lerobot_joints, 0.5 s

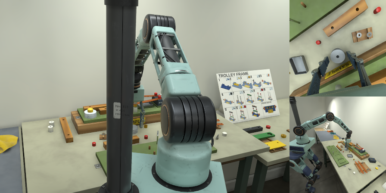R joints -18 58 6 70 -6 52 9, 608 225 41, 0 0 -100, -26 96 0, 73. Torso joints 376. Base. Camera -582 27 627, 93 11 -35, 14 -99 4
{"j1.pos": -18.1, "j2.pos": 58.4, "j3.pos": 5.5, "j4.pos": 69.9, "j5.pos": -6.1, "j6.pos": 52.0, "j7.pos": 9.5, "grip.pos": 53, "t1.pos": 376.1, "forward.pos": 0.0, "left.pos": 0.0, "turn_left.pos": 0.0}

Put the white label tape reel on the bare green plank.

{"j1.pos": -18.6, "j2.pos": 60.0, "j3.pos": 5.1, "j4.pos": 69.6, "j5.pos": -6.4, "j6.pos": 50.6, "j7.pos": 9.9, "grip.pos": 53, "t1.pos": 376.1, "forward.pos": 0.0, "left.pos": 0.0, "turn_left.pos": 0.0}
